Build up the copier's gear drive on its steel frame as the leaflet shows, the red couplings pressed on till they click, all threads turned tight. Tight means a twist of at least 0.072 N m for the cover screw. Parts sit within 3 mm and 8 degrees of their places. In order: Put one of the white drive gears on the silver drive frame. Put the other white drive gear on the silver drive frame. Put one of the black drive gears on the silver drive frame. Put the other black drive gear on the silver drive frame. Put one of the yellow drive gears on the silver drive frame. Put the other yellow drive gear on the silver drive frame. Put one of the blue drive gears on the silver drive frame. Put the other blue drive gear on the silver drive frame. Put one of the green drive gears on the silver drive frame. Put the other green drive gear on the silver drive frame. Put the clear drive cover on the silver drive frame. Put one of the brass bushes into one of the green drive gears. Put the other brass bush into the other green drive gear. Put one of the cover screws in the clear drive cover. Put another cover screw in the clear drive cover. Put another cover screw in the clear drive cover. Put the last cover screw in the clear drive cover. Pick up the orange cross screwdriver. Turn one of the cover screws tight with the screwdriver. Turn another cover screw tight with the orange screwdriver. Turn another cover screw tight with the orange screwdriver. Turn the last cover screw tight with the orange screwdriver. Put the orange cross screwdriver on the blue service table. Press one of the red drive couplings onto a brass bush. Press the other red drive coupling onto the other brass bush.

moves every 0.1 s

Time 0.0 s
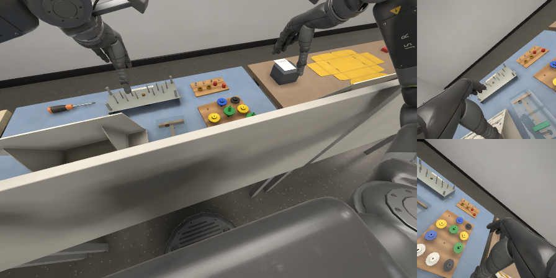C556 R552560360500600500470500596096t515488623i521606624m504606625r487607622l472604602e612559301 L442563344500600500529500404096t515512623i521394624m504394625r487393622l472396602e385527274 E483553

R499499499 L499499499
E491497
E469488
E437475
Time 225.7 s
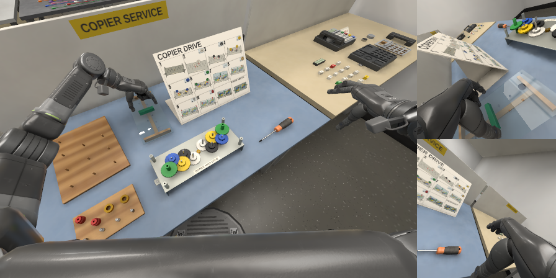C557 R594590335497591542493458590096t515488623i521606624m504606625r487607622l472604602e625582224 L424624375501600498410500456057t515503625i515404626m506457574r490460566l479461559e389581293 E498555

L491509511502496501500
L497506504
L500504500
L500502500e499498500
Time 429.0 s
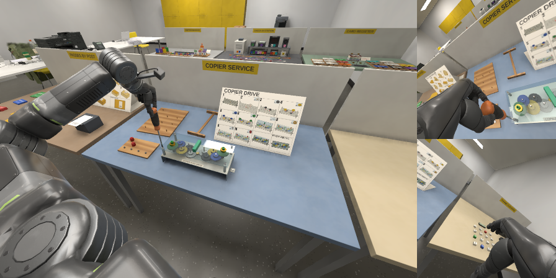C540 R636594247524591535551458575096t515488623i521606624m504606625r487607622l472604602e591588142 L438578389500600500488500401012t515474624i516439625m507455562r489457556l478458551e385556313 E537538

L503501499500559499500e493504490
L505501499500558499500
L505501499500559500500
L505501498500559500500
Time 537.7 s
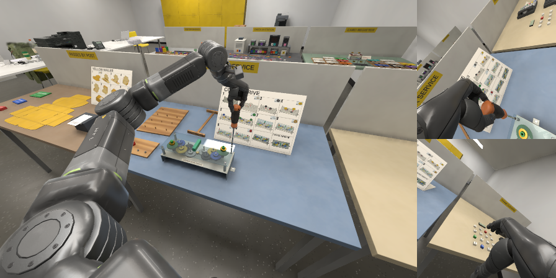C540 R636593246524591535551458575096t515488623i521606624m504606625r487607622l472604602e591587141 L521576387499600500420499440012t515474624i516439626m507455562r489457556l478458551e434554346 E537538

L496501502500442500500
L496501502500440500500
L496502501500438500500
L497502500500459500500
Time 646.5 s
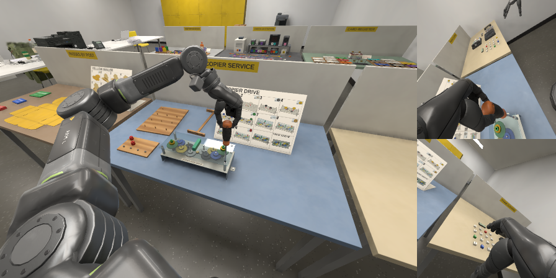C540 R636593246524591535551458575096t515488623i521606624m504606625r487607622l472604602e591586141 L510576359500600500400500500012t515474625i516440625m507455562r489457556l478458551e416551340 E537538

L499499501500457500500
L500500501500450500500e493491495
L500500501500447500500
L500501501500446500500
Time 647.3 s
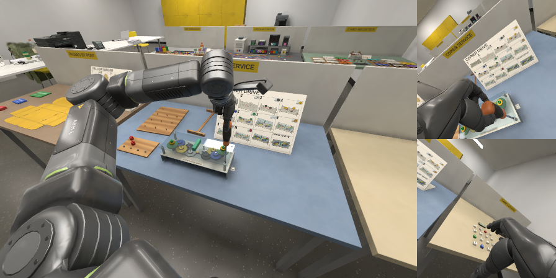C540 R636593246524591535551458575096t515488623i521606624m504606625r487607622l472604602e590586141 L509576359501600501476501403012t515474625i516440625m507455562r489457556l478458551e425543342 E537538

L500502500500539501500
L498502500499555501500
L498502501499557500500
L501502501499555500500
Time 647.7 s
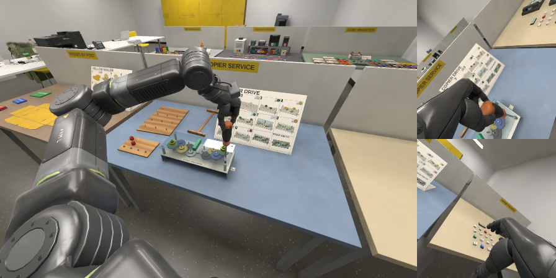C540 R636593246524591535551457575096t515488623i521606624m504606625r487607622l472604602e591586141 L510576359500600500418500443012t516474625i516440625m507455562r489457556l478458551e415548339 E537538

L502502501500554499500e493508498
L502502500500554499500
L500502500499554499500
L500502500499547499500
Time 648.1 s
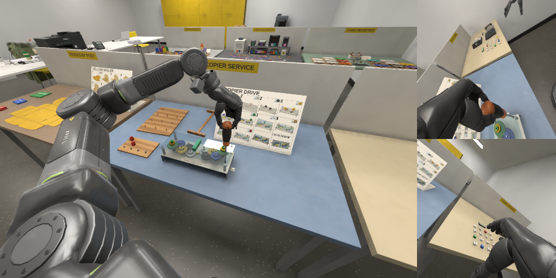C540 R636593247524591535551458575096t515488623i521606624m504606625r487607622l472604602e591586141 L510577359500600501401500514012t516474625i516440625m507455562r489457556l478458551e416551340 E537538

L501501500499528499500
hold
hold
hold
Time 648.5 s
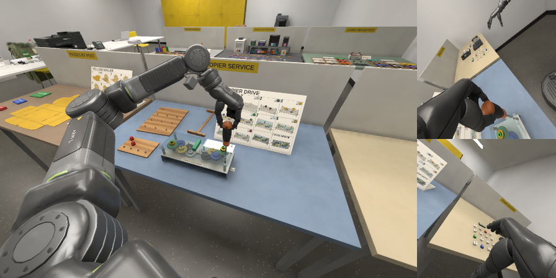C540 R636593246524591535551458575096t515488623i521606624m504606625r487607622l472604602e591586141 L510577359501600500404500529012t516474625i516440625m507455562r489457556l478458551e420552342 E537538

L499500500499499500500
L500498501499496500500
L500498501500491500500
L500498501500484500500e491496496
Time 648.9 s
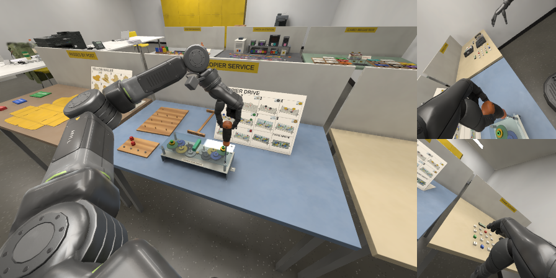C540 R636593246524591535551458575096t515488623i521606624m504606625r487607622l472604602e590586141 L510577359500600500402500520012t516474625i516440625m507455562r489457556l478458551e419551341 E537538

L499498501500474500500
L499499501500465500500
L499500501500457500500
L500500501500451500500
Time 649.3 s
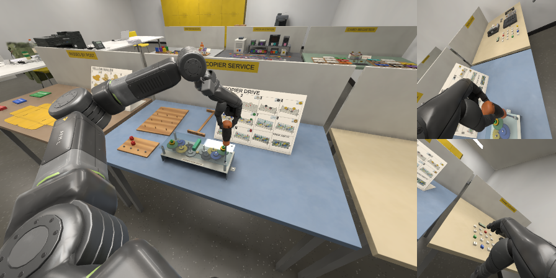C540 R636593246524591535551458575096t515488623i521606624m504606625r487607622l472604602e591586141 L510576359500600500405500469012t515474625i516440625m507455562r489457556l478458551e414550338 E537538

L500500501499448500500e503489500
L500500501500446500500
L499501501500444500500
L499502501500441500500
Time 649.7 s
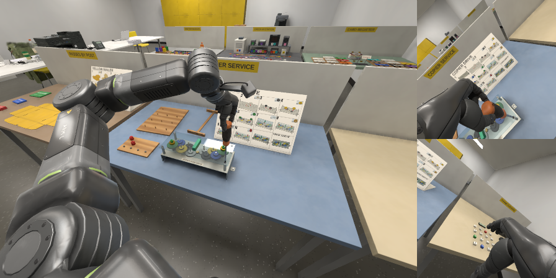C540 R636593246524591535551458575096t515488623i521606624m504606625r487607622l472604602e591586141 L509576359501600500453500412012t515474625i516440625m507455562r489457556l478458551e418545340 E537538

L500502501500456500500
L501502501500500501500e502497500
L500502501499539501500e472508490
L498502501499555501500
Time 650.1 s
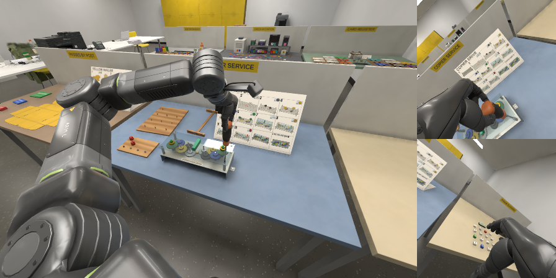C540 R636593246524591535551458575096t515488623i521606624m504606625r487607622l472604602e590586141 L509576359500600500445500416012t516474625i516440625m507455562r489457556l478458551e420544341 E537538

L498502500499557500500
L500502500499555499500
L502502501499555499500
L502502501499554499500
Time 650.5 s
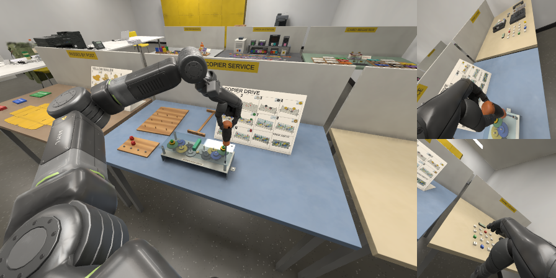C540 R636593246524591535551458575096t515488623i521606624m504606625r487607622l472604602e591586141 L510576359500600500403500478012t516474625i516440625m507455562r489457556l478458551e413549338 E537538

L501502500500554499500
L500502500500546499500
L501501500499528499500
hold
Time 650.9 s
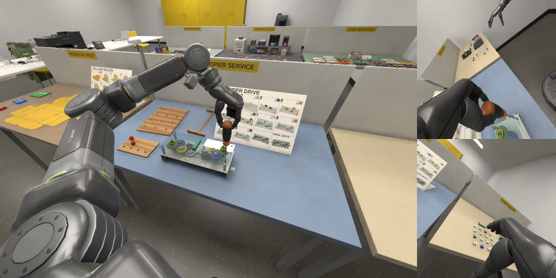C540 R636593246524591535551458575096t515488623i521606624m504606625r487607622l472604602e590586141 L510576359500600500404500528012t516474625i516440625m507455562r489457556l478458551e419551341 E537538

hold
hold
L499499501500499500500
L500498501500496500500
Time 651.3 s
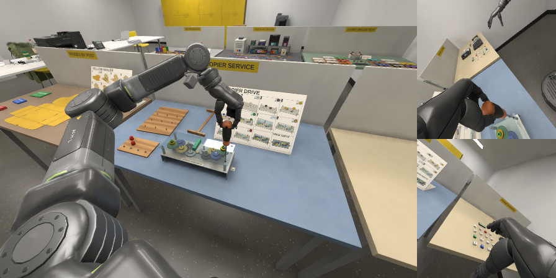C540 R636593246524591535551458575096t515488623i521606624m504606625r487607622l472604602e591586141 L510576359500600501404500527012t516474625i516440625m507455562r489457556l478458551e420551341 E537538

L500498501499491500500
L500498501499485500500
L499498501500474500500
L499499501500465500500
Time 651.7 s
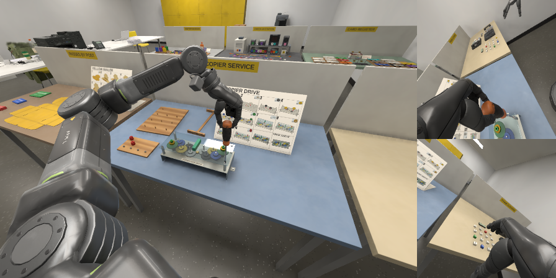C540 R636593246524591535551458575096t515488623i521606624m504606625r487607622l472604602e591586141 L510576359500600500400500500012t516474625i516440625m507455562r489457556l478458551e417551340 E537538

L499499500500456500500
L500500501500451500500
L500500501500448500500
L500501501500445500500
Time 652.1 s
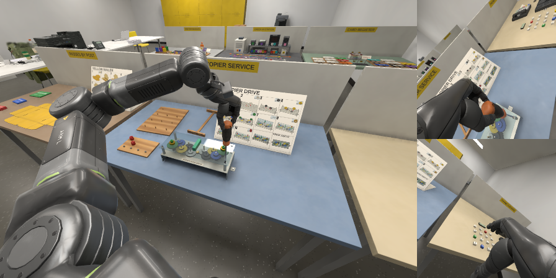C540 R636593246524591535551458575096t515488623i521606624m504606625r487607622l472604602e591586141 L510576359500600500423500437012t515474625i516440625m507455562r489457556l478458551e414549339 E537538

L499501501500443500500e525487510
L499502501500441500500t502489497i500509497
L499502501500457500500
L501502501500500501500
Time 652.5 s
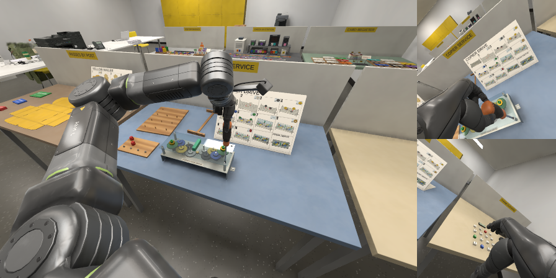C540 R636593246524591535551458575096t515488623i521606624m504606625r487607622l472604602e590586141 L509576359501600501476501403012t516474624i515439625m507455562r489457556l478458551e425545343 E537538

L501502501499539501500e472508490
L498502501499555501500
L498502500499557500500
L500502500500556500500
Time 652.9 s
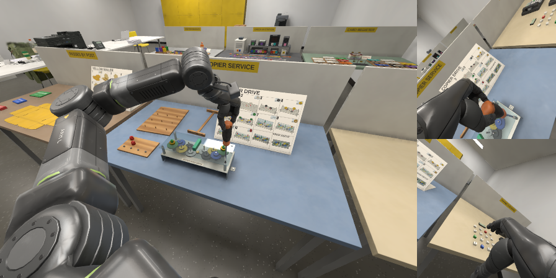C540 R636593246524591535551457575096t515488623i521606624m504606625r487607622l472604602e591586141 L510576359500600500417500444012t517474624i515439625m507455562r489457556l478458551e415548339 E537538

L502502500500554499500
L502502500499553499500
L501502501499554500500e515504508
L500501501499547499500t499490498i501509497
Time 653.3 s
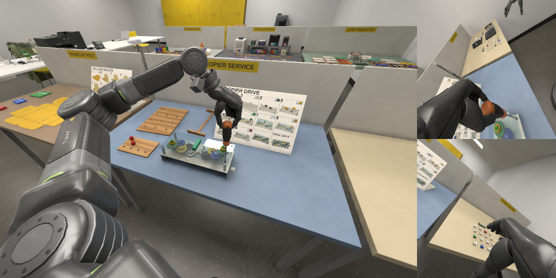C540 R636593246524591535551458575096t515488623i521606624m504606625r487607622l472604602e591586141 L510576359500600501401500514012t517474624i515439625m507455562r489457556l478458551e416551340 E537538

L500501500499528499500
L500501500
hold
hold
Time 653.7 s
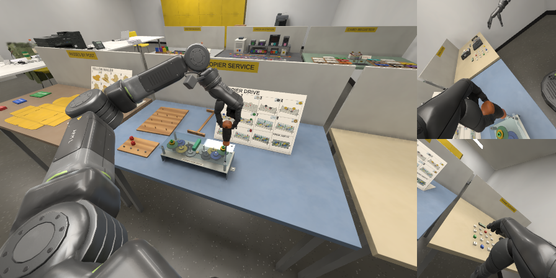C540 R636593246524591535551458575096t515488623i521606624m504606625r487607622l472604602e591586141 L510576359500600500404500529012t516474624i516439625m507455562r489457556l478458551e420552342 E537538

L500499501500499500500
L500498501500496500500
L500497501500491500500
L500498501500485499500
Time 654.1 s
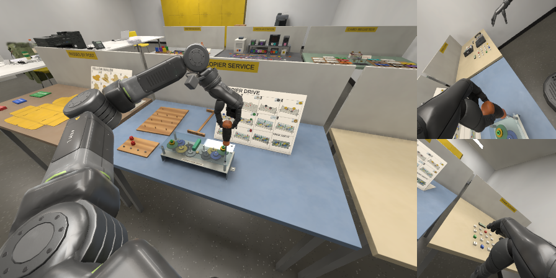C540 R636593246524591535551458575096t515488623i521606624m504606625r487607622l472604602e590586141 L510576359500600500402500520012t515474624i516439625m507455562r489457556l478458551e419551341 E537538

L500498501500475500500
L499499501500465500500
L499500501500456500500
L499501501500451500500e493493495
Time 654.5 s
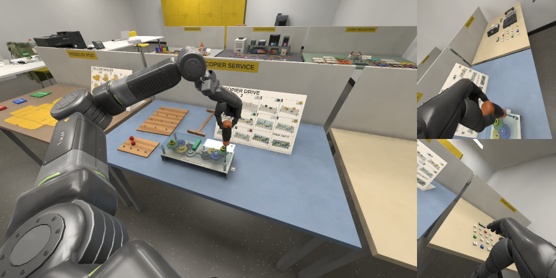C540 R636593246524591535551458575096t515488623i521606624m504606625r487607622l472604602e591586141 L510576359500600500405500469012t515474624i516439625m507455562r489457556l478458551e414551339 E537538

L500501501499448500500
L500501501499446500500
L500502501500444500500e524487510
L499502501500441500500
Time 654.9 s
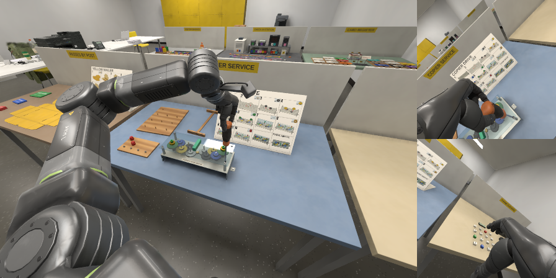C540 R636593246524591535551458575096t515488623i521606624m504606625r487607622l472604602e591586141 L510576359501600500453501412012t515474624i516440625m507455562r489457556l478458551e418546340 E537538

L499502501500456501500
L501502501500500501500
L501502501499539501500
L498502501499556500500e464513486
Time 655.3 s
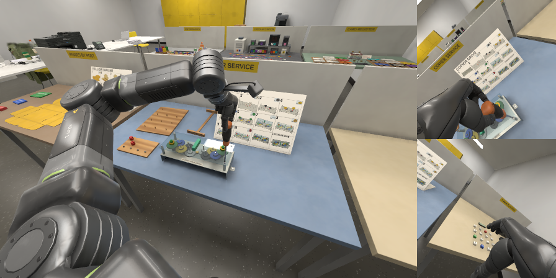C540 R636593246524591535551458575096t515488623i521606624m504606625r487607622l472604602e590586141 L510576359500600500445500416012t515474624i516440625m507455562r489457556l478458551e420546341 E537538

L498502500500557500500
L500502500500555499500
L502502500499554499500
L502501501499554500500
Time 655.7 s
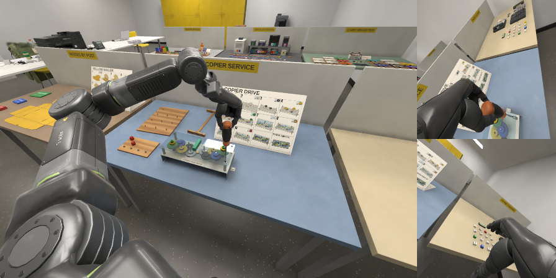C540 R636593246524591535551458575096t515488623i521606624m504606625r487607622l472604602e591586141 L510577359500600500403500477012t515475624i516440625m507455562r489457556l478458551e414550339 E537538

L501501501500555500500
L501501500499548499500e518503509
L501501500499528498500
hold
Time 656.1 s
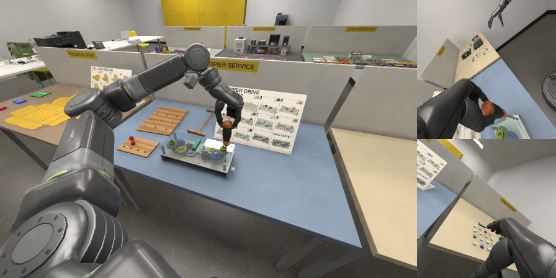C540 R636593246524591535551458575096t515488623i521606624m504606625r487607622l472604602e590586141 L510576359501600500404501529012t515474624i516440625m507455562r489457556l478458551e419551341 E537538

hold
hold
L500499501500498500500
L500497501500496500500
